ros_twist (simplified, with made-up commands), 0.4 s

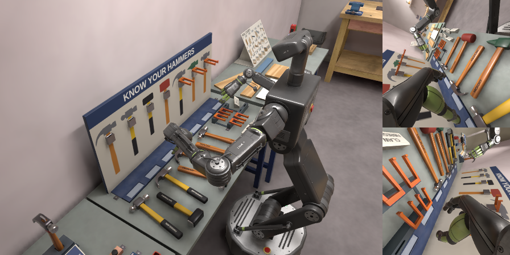R 481 -261 149, 62 1 -78, -1 100 0, 54, tips 15 12 124, 24 81 126, 7 82 126, -10 40 66, -21 39 59. L 427 310 204, 34 -6 -94, 17 98 0, 96, tips 15 12 123, 21 -106 124, 4 -106 125, -13 -107 122, -28 -104 102. Base. Camera -203 1193 1186, 42 -66 -62, -85 -53 -2

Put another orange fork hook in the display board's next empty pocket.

right_twist: {linear: {x: -0.015, y: -0.029, z: -0.152}, angular: {x: -0.01, y: -0.10, z: -0.02}}
right_gripper: {position: 0.054}
right_thumb: {thumb_x: 0.000, thumb_y: 0.000, thumb_z: 0.000}
right_index: {index_x: 0.000, index_y: 0.000, index_z: 0.000}
right_middle: {middle_x: 0.000, middle_y: 0.000, middle_z: 0.000}
right_ring: {ring_x: 0.000, ring_y: 0.000, ring_z: 0.000}
right_little: {little_x: 0.000, little_y: 0.000, little_z: 0.000}
left_twist: {linear: {x: 0.000, y: 0.000, z: 0.000}, angular: {x: 0.00, y: 0.00, z: 0.00}}
left_gripper: {position: 0.096}
left_thumb: {thumb_x: 0.000, thumb_y: 0.000, thumb_z: 0.000}
left_index: {index_x: 0.000, index_y: 0.000, index_z: 0.000}
left_middle: {middle_x: 0.000, middle_y: 0.000, middle_z: 0.000}
left_ring: {ring_x: 0.000, ring_y: 0.000, ring_z: 0.000}
left_little: {little_x: 0.000, little_y: 0.000, little_z: 0.000}
cmd_vel: {linear: {x: 0.000, y: 0.000}, angular: {z: 0.000}}
